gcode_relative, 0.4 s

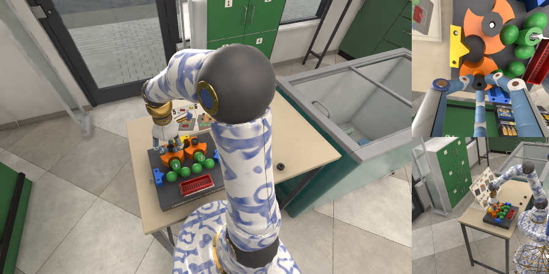R 444 103 121, -1 -1 -100, -95 32 0, 21, tips 0 -21 146, 17 8 145, -15 9 144. Base. Head -21 51. Camera 11 124 693, 59 -22 -78, -35 -94 0

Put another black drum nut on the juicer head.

G91 G1 X1.5 Y0.8 Z-0.1 A0.0 B-0.4 C-46.3 S6.5
M100 (thumb) 0.0 1.2 -1.1
